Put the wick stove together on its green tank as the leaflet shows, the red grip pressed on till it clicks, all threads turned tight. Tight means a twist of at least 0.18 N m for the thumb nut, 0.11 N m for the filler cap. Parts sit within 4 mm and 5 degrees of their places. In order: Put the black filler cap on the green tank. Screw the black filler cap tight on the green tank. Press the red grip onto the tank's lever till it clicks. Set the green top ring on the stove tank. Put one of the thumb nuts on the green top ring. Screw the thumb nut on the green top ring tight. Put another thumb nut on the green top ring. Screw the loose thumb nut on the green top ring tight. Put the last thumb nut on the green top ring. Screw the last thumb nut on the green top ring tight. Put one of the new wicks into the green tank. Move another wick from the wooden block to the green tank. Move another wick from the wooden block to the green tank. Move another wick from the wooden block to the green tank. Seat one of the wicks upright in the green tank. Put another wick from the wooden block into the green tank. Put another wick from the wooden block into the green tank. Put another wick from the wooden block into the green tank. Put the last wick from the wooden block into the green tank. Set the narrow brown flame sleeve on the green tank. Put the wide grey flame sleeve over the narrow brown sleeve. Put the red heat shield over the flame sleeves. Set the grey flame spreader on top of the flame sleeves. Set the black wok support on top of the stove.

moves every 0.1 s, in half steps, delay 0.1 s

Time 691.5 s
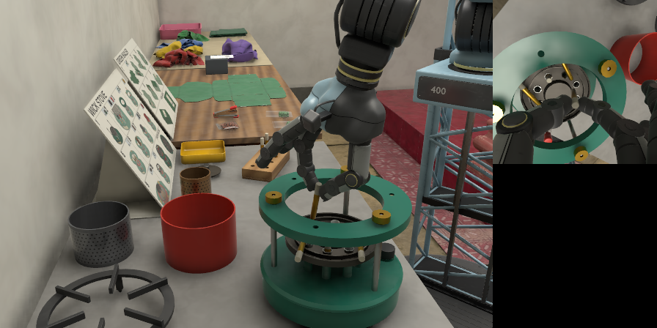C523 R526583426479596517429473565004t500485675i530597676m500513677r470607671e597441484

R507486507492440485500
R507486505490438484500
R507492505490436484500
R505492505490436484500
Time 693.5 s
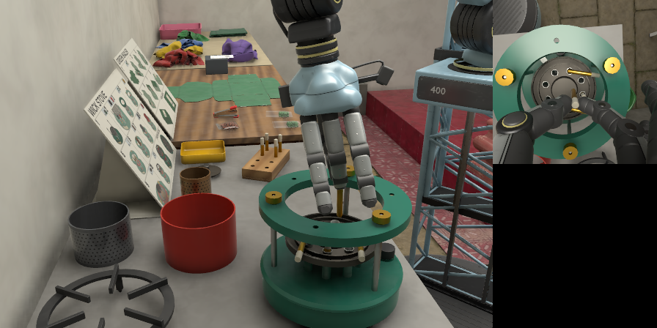C523 R533579426520598493499493400004t500485675i530597676m500513677r470607671e556450522

R503500494491436495500
R503502496489436494500e460540512
R505502497489436494500
R505502495488436496500
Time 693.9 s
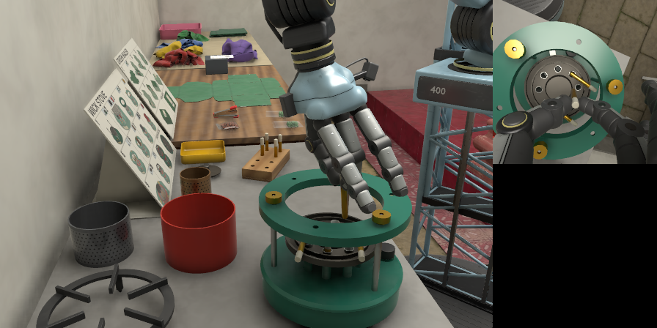C523 R533579425525597497538487409004t500485675i530597676m500513677r470607671e549458524

R503502494486438496500
R505504495484438496500
R503504496483438495500i500499500m500486494e465542515
R505504495482440497500
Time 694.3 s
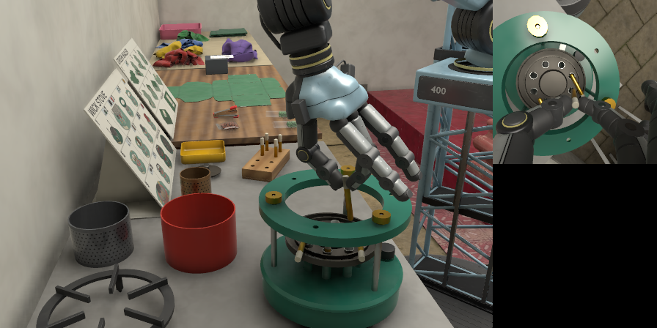C523 R534580424529596500577476441004t500485675i530597676m500513677r470607671e542465526

R505506495480440497500
R507508495480442497500i500498500
R505508493480446497500
R505508493482452499500
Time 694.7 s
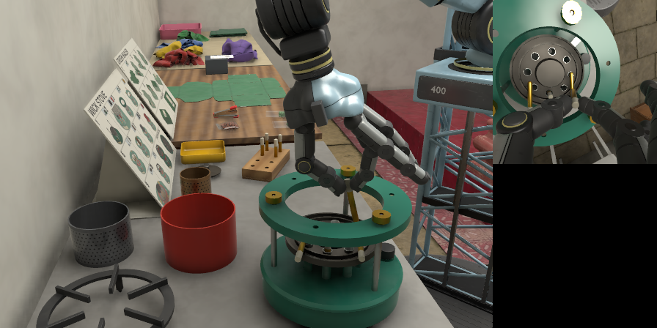C523 R536581423532595500594469483004t500485675i530595676m500513677r470607671e536473529

R505508495486464500500e482530513
R505506497490476500500
R507510495492488497500
R509510491
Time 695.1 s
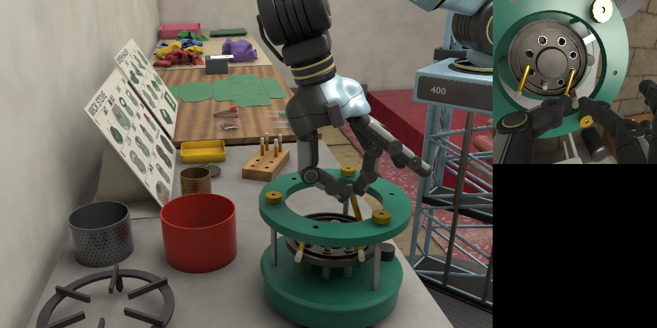C523 R536583422532595499594468513004t500485675i530594676m500513677r470607671e532479531

R507508493
hold
hold
hold
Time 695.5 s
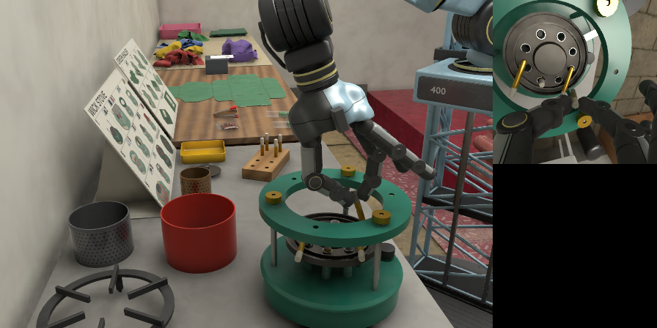C523 R538584421533594498593467515004t500485675i530594676m500513677r470607671e531481531

R502514498498500500500
R507526497
R507530497
R505522497
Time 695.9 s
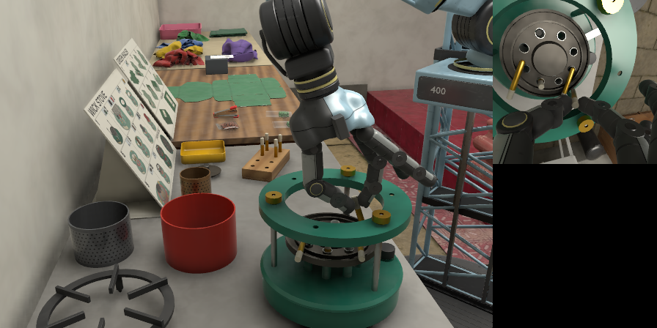C523 R538588420534594497593467515004t500485675i530594676m500513677r470607671e531482531

R500516500
R498510502
R496506501
R494502501
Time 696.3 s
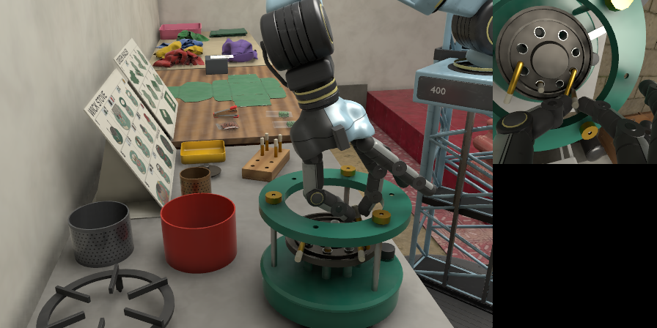C523 R538591420534594497593467515004t500485675i530594676m500513677r470607671e530484530

R492502501
R490500500
R492500501
R492500501
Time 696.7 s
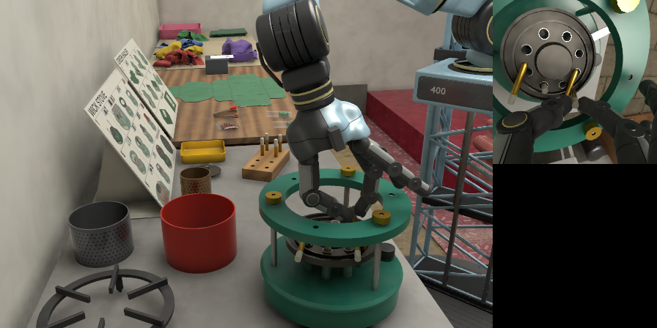C523 R537591420534594497593467515004t500485675i530594676m500513677r470607671e530484530

R491500503
R491498503
hold
R500496502
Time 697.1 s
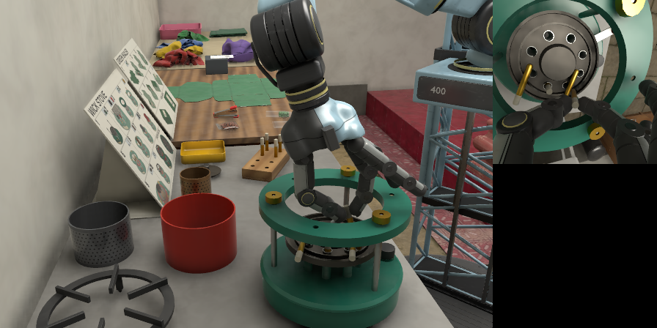C523 R535591421533594497593467515004t500485675i530594676m500513677r470607671e530485530

R502492502
R502488502
R503484509502500500500
R502482514506498501500
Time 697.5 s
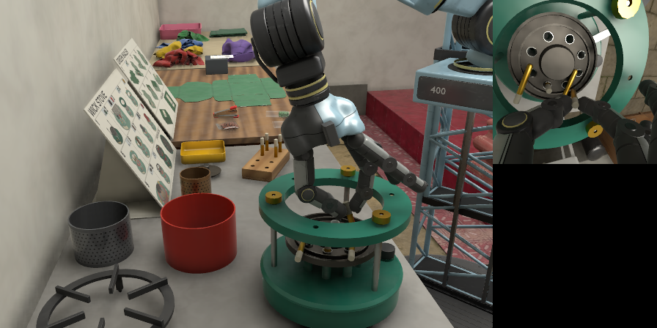C523 R535589421533594497593467515004t500485675i530594676m500513677r470607671e530484531

R502484525512498500500
R501490531516498500500
R503498533518498501500
R504498529516498500500
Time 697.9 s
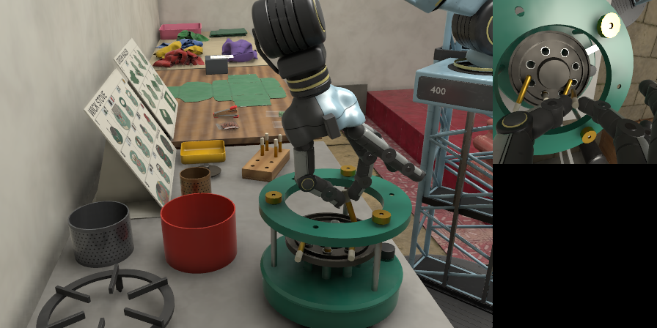C523 R535587427533594505593467513004t500485675i530594676m500513677r470607671e532480530

R502498516
hold
R500500502502500500500
hold
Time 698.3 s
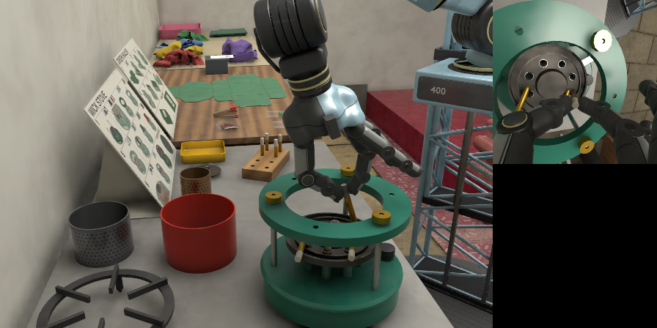C523 R536586430533594511593466512004t500485675i530594676m500513677r470607671e533479529

R502502500
R499510504502498500500
R499518504e494512497
R500520502502500502500e494512497
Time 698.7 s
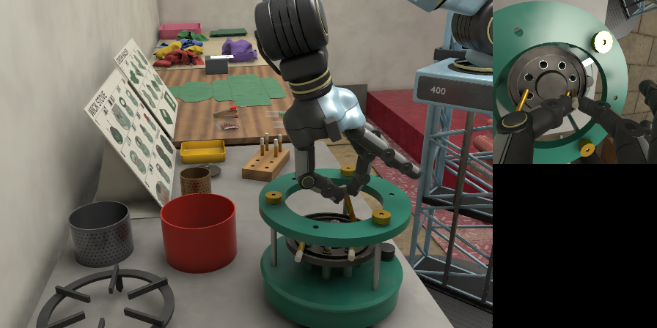C523 R536588430532594512593466512004t500485675i530594676m500513677r470607671e533479528

R502514500
R500510500
R498508498
R499504496
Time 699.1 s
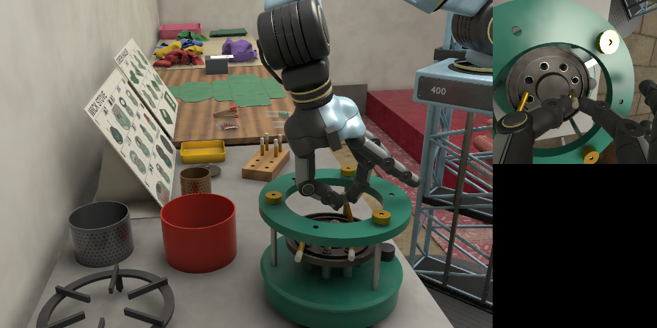C523 R536591430532594513594467512004t500485675i530594676m500513677r470607671e532481528

R499500492
R499500492
R499500492
R499500494
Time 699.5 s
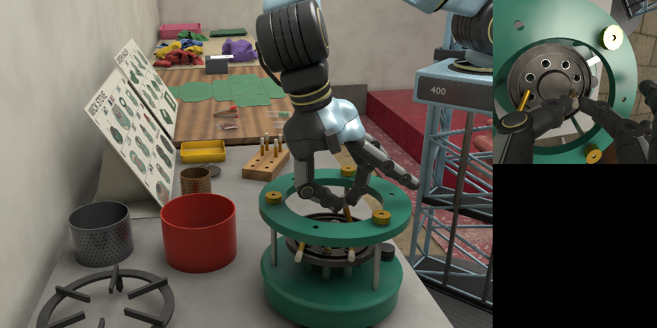C523 R535591429532594512594467512004t500485675i530594676m500513677r470607671e532482527

R499500492
R497500491
R497500491
R497500493
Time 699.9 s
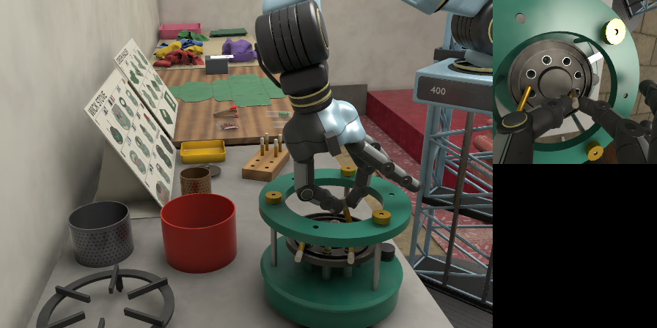C523 R535591427532594512594467512004t500485675i530594676m500513677r470607671e532482525

R499500494
R499498492
R499498492
R497500491
